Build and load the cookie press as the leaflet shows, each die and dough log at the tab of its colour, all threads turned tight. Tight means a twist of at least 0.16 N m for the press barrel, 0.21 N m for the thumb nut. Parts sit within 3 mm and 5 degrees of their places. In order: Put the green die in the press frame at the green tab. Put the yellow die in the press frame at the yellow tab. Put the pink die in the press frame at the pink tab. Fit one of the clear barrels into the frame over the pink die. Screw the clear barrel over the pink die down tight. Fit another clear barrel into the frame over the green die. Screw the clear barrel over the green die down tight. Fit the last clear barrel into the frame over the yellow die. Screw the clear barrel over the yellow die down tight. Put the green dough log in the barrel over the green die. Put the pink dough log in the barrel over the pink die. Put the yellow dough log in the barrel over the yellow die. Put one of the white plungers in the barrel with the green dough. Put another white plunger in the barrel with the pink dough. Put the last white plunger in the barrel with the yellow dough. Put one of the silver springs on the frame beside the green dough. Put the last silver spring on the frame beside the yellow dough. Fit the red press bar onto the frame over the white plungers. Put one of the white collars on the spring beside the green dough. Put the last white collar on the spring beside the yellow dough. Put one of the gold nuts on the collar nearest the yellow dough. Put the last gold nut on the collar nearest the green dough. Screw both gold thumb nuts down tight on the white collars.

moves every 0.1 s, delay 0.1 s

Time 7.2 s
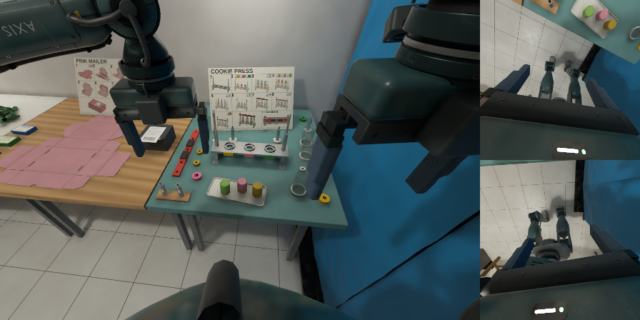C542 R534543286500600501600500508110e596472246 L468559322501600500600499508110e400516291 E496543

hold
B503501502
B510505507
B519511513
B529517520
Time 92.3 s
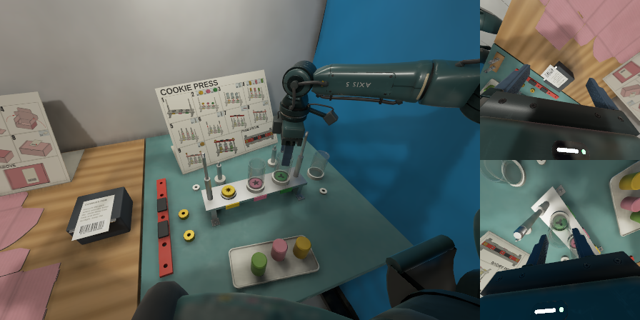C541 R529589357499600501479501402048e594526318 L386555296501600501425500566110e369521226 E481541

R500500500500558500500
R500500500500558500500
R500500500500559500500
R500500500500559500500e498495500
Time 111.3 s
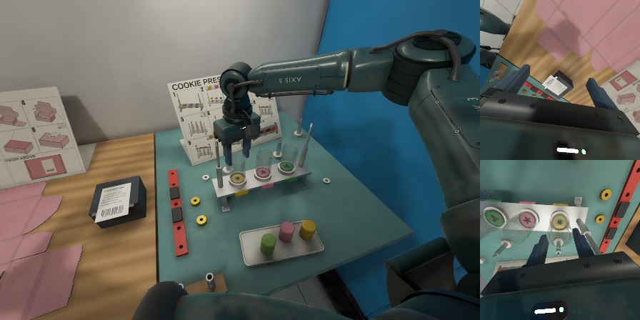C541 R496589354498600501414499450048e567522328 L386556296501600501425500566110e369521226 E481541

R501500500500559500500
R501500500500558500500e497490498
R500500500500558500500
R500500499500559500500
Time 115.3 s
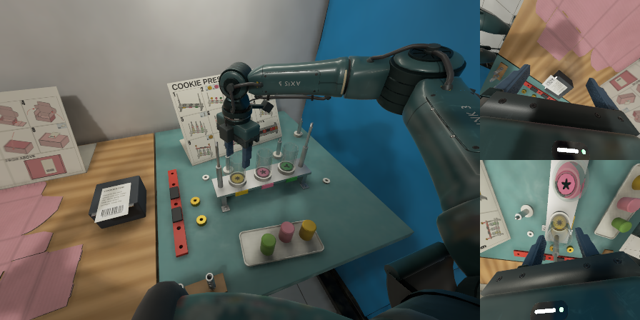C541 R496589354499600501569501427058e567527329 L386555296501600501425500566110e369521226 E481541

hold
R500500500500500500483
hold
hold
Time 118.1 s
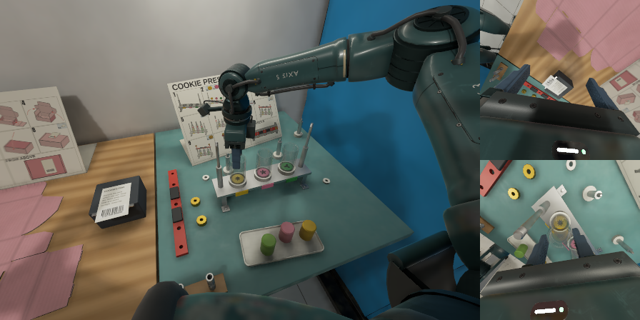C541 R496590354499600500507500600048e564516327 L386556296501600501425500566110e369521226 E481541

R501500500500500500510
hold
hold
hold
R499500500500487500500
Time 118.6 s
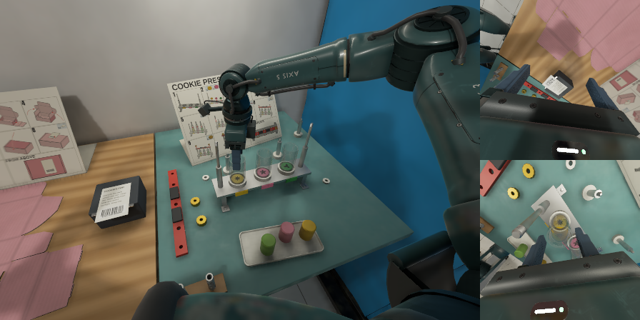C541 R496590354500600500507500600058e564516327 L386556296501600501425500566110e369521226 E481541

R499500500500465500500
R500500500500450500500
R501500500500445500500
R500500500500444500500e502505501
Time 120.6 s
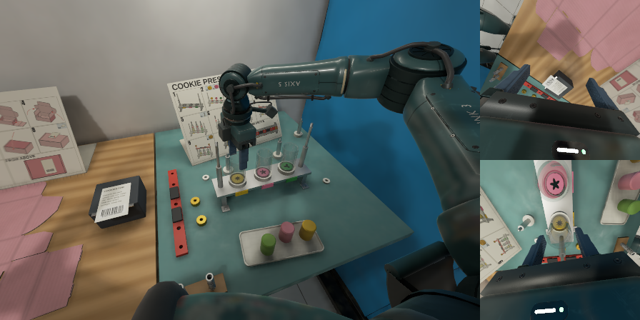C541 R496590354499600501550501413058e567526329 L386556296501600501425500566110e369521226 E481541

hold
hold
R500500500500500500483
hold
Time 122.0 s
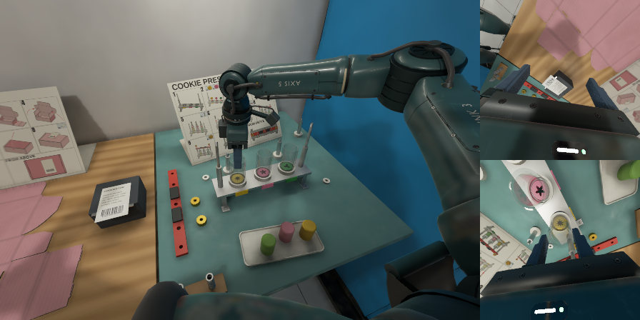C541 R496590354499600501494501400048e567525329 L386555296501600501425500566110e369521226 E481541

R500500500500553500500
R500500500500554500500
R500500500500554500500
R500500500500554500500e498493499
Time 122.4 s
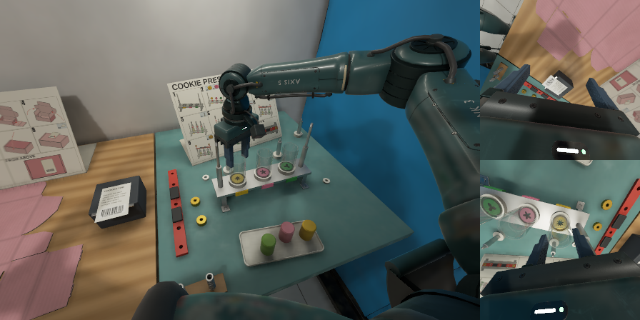C541 R496590354499600501424500435048e566523328 L386555296501600501425500566110e369521226 E481541

R500500500500553500500
R500500500500553500500
R500500500500553500500
R500500500500554500500
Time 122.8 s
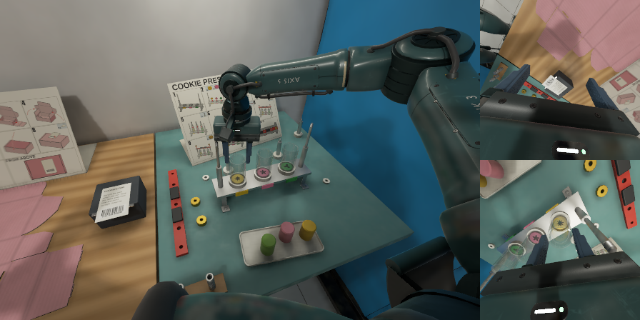C541 R496590354499600501401499510048e566521328 L386556296501600501425500566110e369521226 E481541

R500500500500553500500e497491498
R501500500500553500500
R501500500500542500500
R501500500500521500500
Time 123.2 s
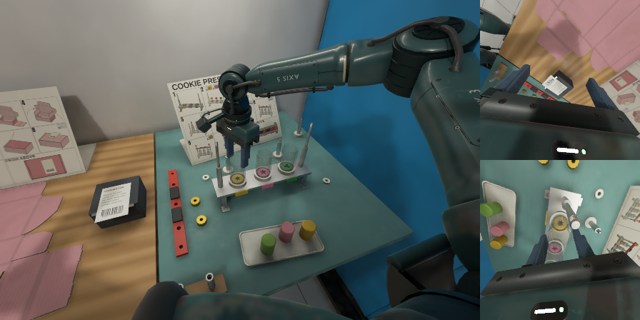C541 R496590354499600501437499578048e565518327 L386556296501600501425500566110e369521226 E481541

R500500500500507500500
hold
hold
R500500500500501500510
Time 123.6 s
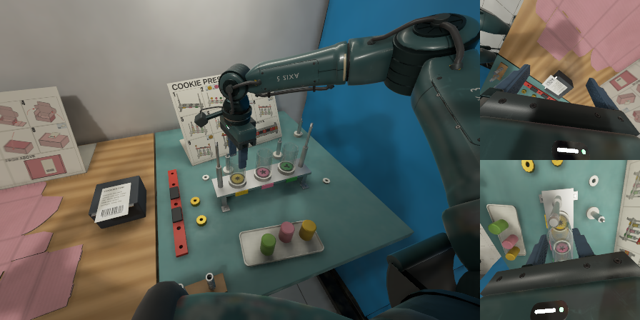C541 R496590354499600501452499588048e564518327 L386555296501600501425500566110e369521226 E481541

hold
hold
hold
R500495500
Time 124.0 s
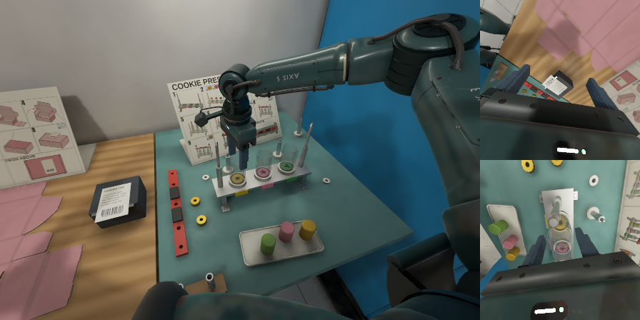C541 R496590354499600501453499588058e564518327 L386555296501600501425500566110e369521226 E481541

R500487500
R503481492500499500500
R509478479500497500500
R514487467500494500500
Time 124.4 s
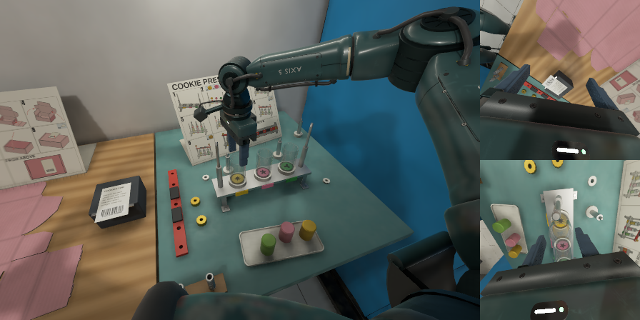C541 R496586353500600501453499588058e566515326 L386556296501600501425500566110e369521226 E481541

R517505458499491500500
R518519455499490500500
R519523455499490500500
R519522455499491500500e519504494
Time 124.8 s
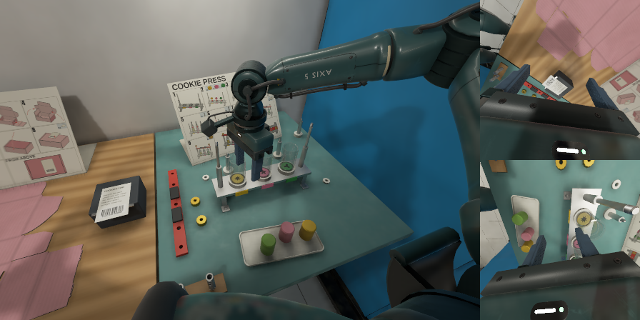C541 R504586336499600501443499582058e576514323 L386556296501600501425500566110e369521226 E481541

R518522454500491500500e516503495
R517524456500490500500e512507497
R516529460499490500500e507511500
R513532469499492500500
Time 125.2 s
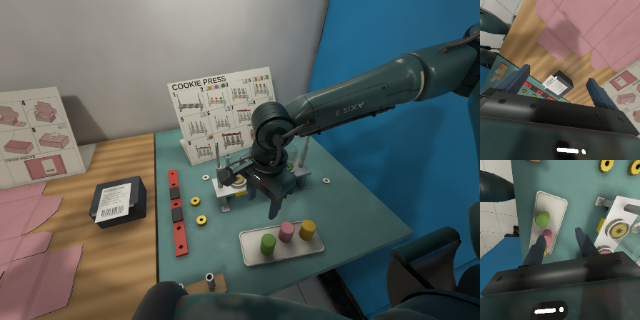C541 R512596316499600501431498573058e583517321 L386556296501600501425500566110e369521226 E481541

R508530482500496500500
R503522493e498517506
R501510498e499511503
Re500503500
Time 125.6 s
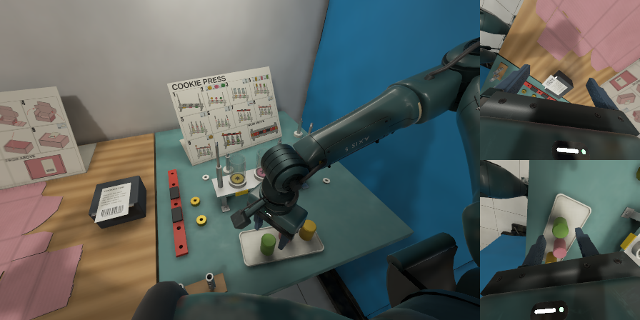C541 R516609307499600500426499567058e583523323 L386556296501600501425500566110e369521226 E481541

hold
hold
hold
hold
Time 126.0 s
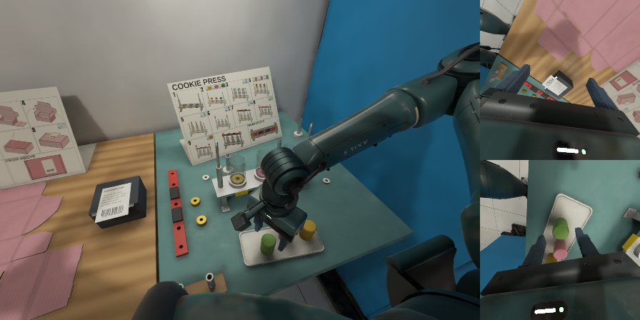C541 R516609307499600500426499567058e584524323 L386556296501600501425500566110e369521226 E481541

R500506501500499500488
R500511502
R500514501e499513503
R499514500e501518503
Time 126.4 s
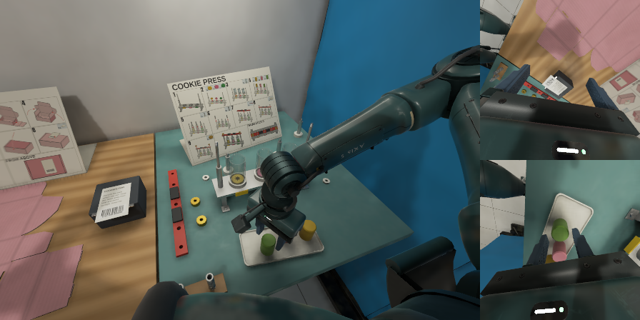C541 R516612308499600500426499567046e583525324 L386556296501600501425500566110e369521226 E481541

R500509500e501514501
hold
R500500500
hold
R500500500500500500497
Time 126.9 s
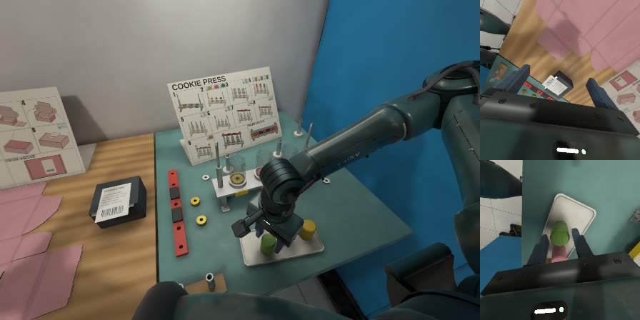C541 R516616308499600500426499567046e583531324 L386556296501600501425500566110e369521226 E481541

hold
hold
R500500500500500500497
hold
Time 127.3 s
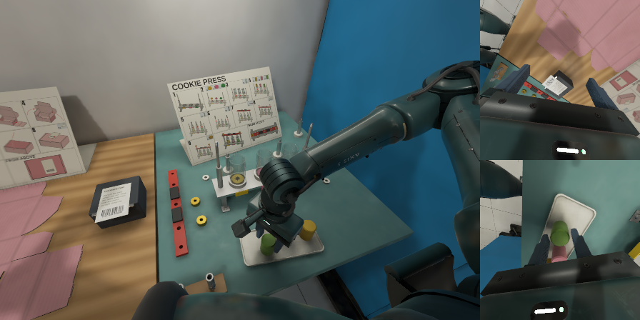C541 R516616308499600500426499567040e583531324 L386556296501600501425500566110e369521226 E481541

R500500500500500500497
hold
R500500500500500500497
hold
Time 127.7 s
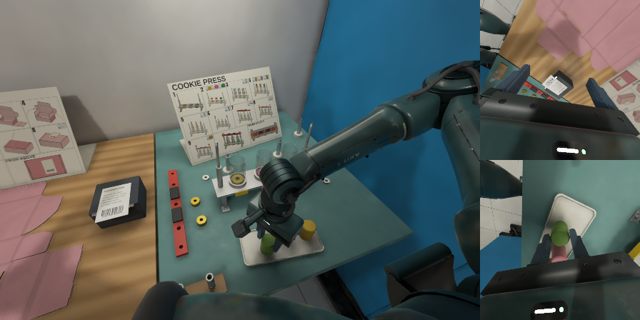C541 R516616308499600500426499567035e583531324 L386556296501600501425500566110e369521226 E481541

hold
R500500500500500500497
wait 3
R500484502
R501468506500500500497
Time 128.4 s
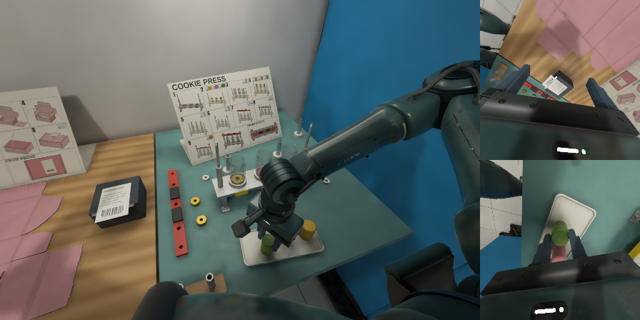C541 R516615308499600500426499567033e583531324 L386556296501600501425500566110e369521226 E481541

R504459514
R508458522
R511461532
R512467539e515490487
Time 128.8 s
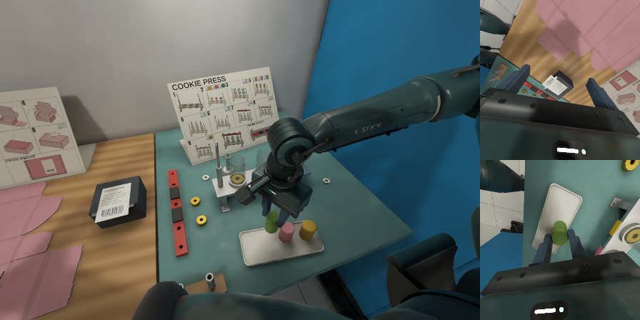C541 R518597315499600501426498567032e590524319 L386556296501600501425500566110e369521226 E481541

R514474542e510492490
R515478545
R516479546500500499497
R516480546
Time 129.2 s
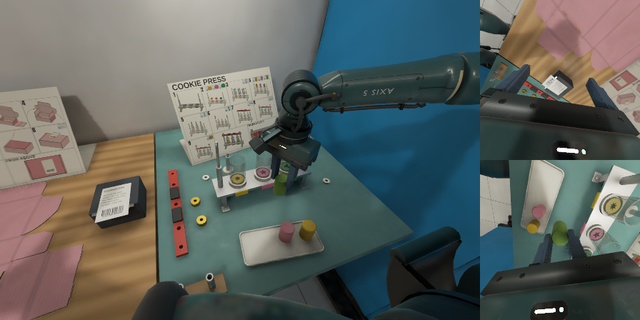C541 R524586335499600500426499567031e596521315 L386556296501600501425500566110e369521226 E481541

R516480546501500500500
R516480546
R516480546
R515483543
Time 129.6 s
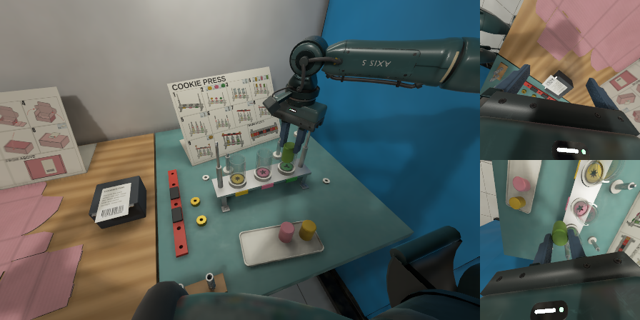C541 R531577355499600501426499567030e596520315 L386556296501600501425500566110e369521226 E481541

R512492535
R508503523
R504509512
R502510504e498499501
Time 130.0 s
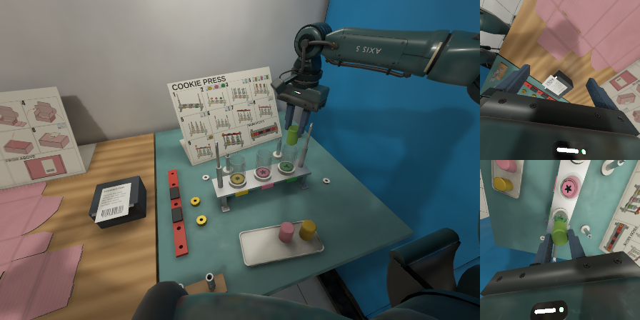C541 R535574368499600501426499567030e592520317 L386556296501600501425500566110e369521226 E481541

R500508500e500500500
R499504499e500500500
R500502500
hold
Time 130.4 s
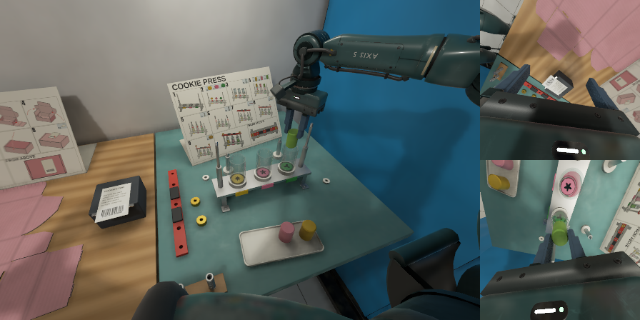C541 R536577369500600501426499567030e592520318 L386556296501600501425500566110e369521226 E481541

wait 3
R500501500
R501502500
R501505500
R500509500
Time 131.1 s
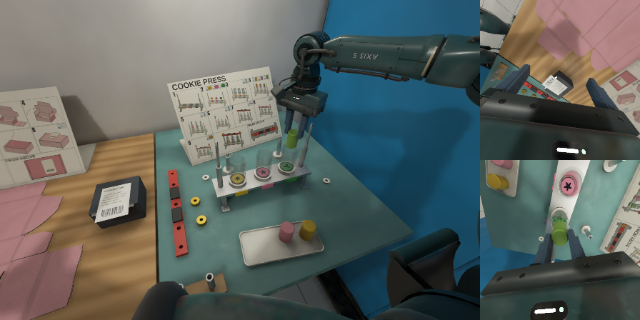C541 R536578369500600501426499567030e592520318 L386556296501600501425500566110e369521226 E481541

R500518500
R500526500
R500521499
R500511500
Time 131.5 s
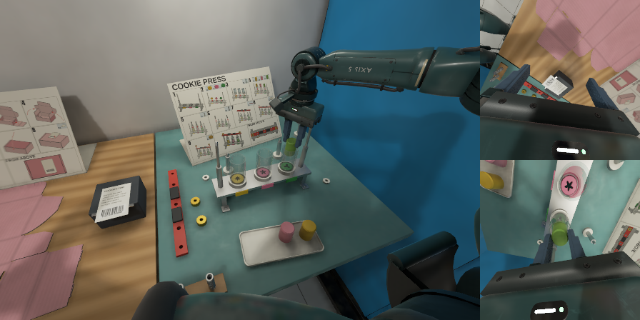C541 R536586369500600501426499567030e592523318 L386556296501600501425500566110e369521226 E481541

R500503500
hold
hold
R500500500500500500516
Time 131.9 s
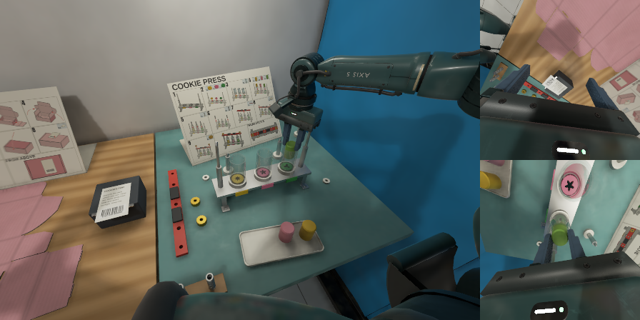C541 R536588369499600501426499567030e592524319 L386556296501600501425500566110e369521226 E481541

hold
hold
hold
R500498500
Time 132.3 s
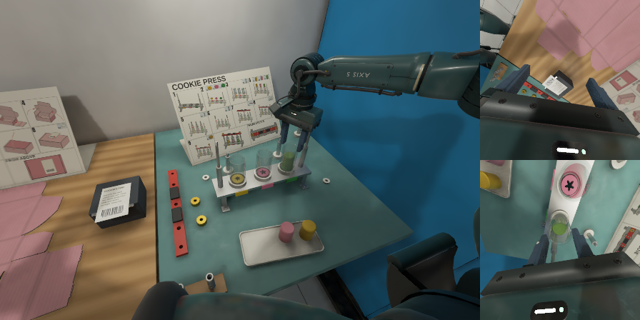C541 R536588369499600501426499567046e592524319 L386556296501600501425500566110e369521226 E481541

R500494500
R498489492
R496484477
R495491463
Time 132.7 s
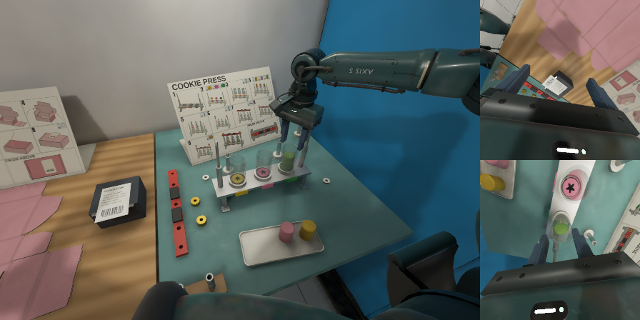C541 R535585366499600501426499567046e593523318 L386556296501600501425500566110e369521226 E481541

R494508456
R493521453499500501500
R492525452e512507492
R493525452499500500500e508504494
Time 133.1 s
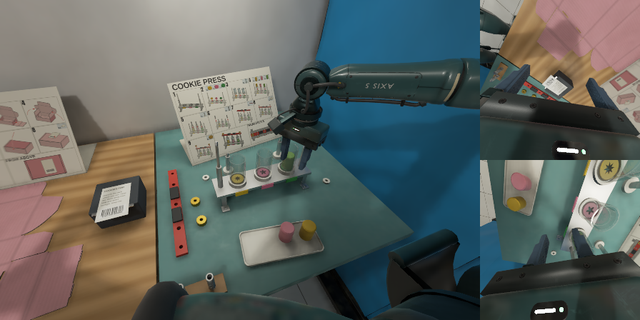C541 R533589346499600501426498567046e600524313 L386556296501600501425500566110e369521226 E481541

R493524453
R493524453
R493525453
R494525462500500500500
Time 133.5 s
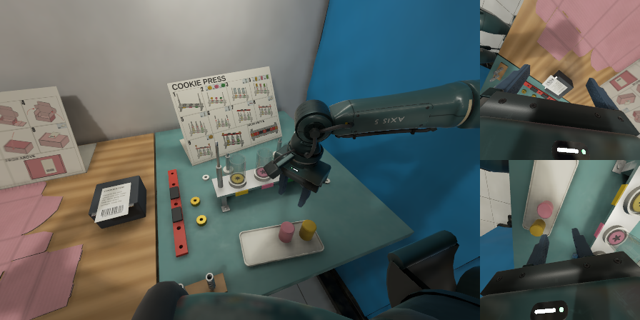C541 R530600326499600501426499567046e602527311 L386555296501600501425500566110e369521226 E481541

R496526475
R498520487
R499509496
hold
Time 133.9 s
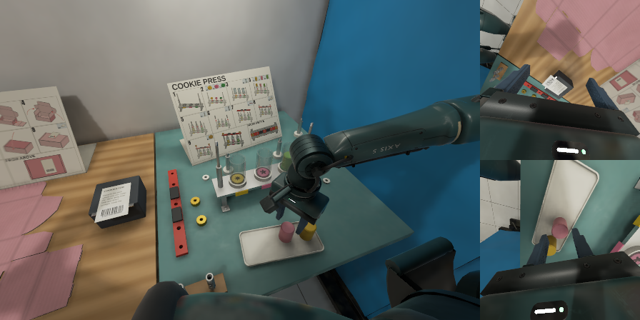C541 R528609316499600501426499567046e601530313 L386555296501600501425500566110e369521226 E481541

R500500500
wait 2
R500505500
R501511501
R501515501e494501504
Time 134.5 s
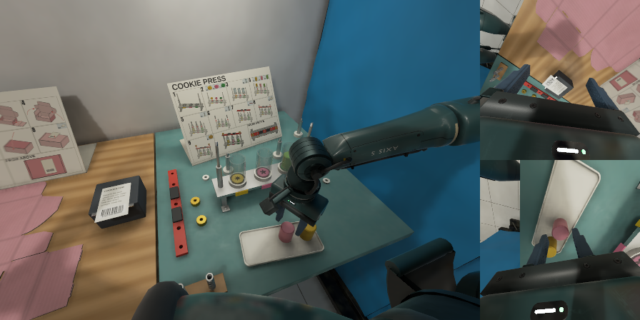C541 R528611316499600500426499567046e600531314 L386555296501600501425500566110e369521226 E481541

R500514500e495502504
R499508500
R500503500
hold
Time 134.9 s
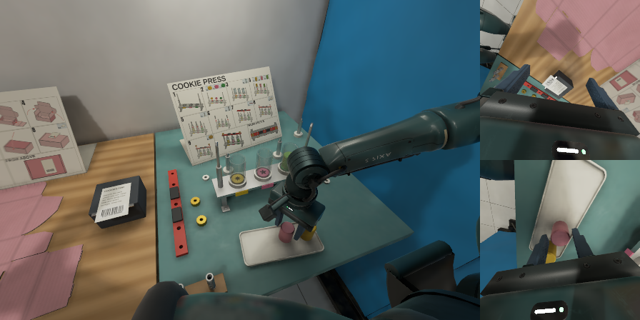C541 R528616316499600500426499567046e599532315 L386556296501600501425500566110e369521226 E481541

hold
R500500500500500500497
hold
R500500500500500500497
hold
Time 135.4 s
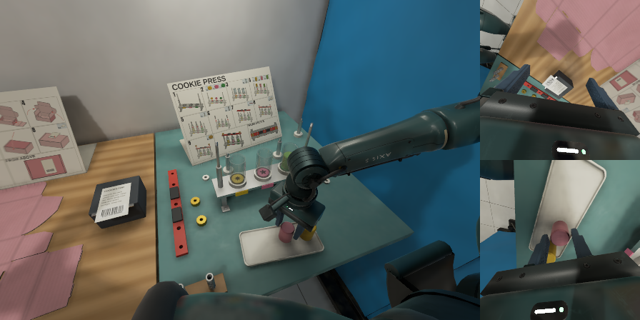C541 R528616316499600500426499567043e599532315 L386556296501600501425500566110e369521226 E481541

R500500500500500500497
hold
R500500500500500500497
hold
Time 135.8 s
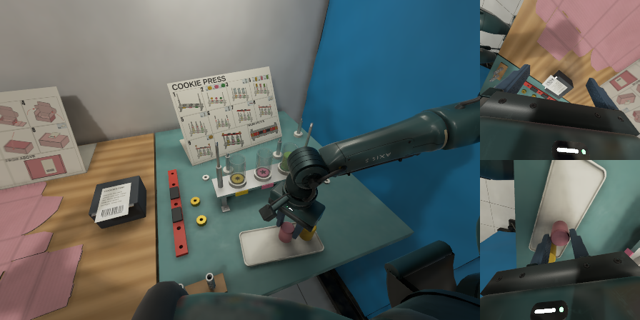C541 R528616316499600500426499567037e599532315 L386556296501600501425500566110e369521226 E481541

R500500500500500500497
hold
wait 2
R499484502
R498468506500500500497
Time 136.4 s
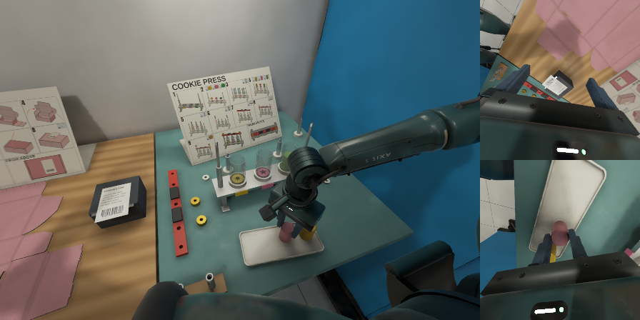C541 R529615316499600500426499567033e599532315 L386556296501600501425500566110e369521226 E481541

R495459515
R493457523
R491459531e492481502
R490463536e488482505
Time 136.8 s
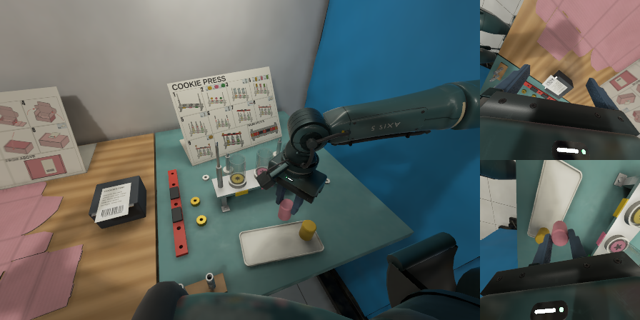C541 R526597324499600501426499567032e600527313 L386556296501600501425500566110e369521226 E481541

R489466539e485485507
R489469540e483487508
R489469541500500500497
R489469541
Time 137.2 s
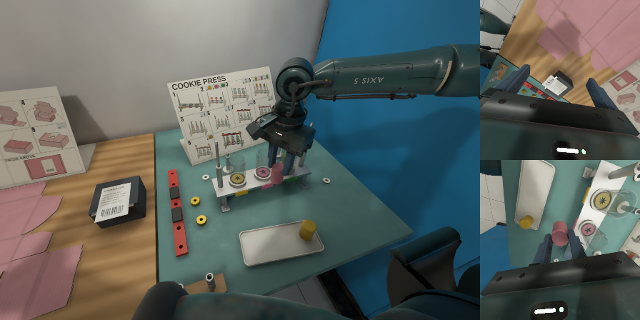C541 R521582341499600500426499567031e594519316 L386555296501600501425500566110e369521226 E481541

R490470542
R490475540
R492493530
R495511518
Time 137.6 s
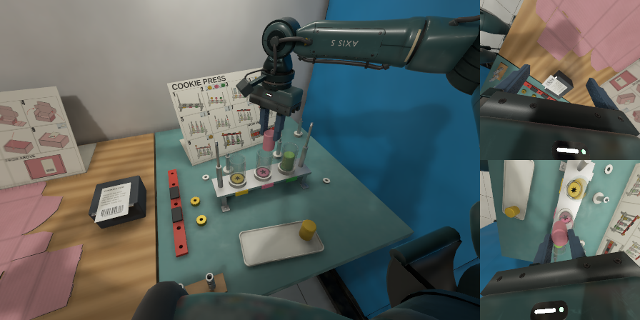C541 R516570358499600500426499567031e584515320 L386555296501600501425500566110e369521226 E481541

R499517509
R500513503
R500508500
R500504499
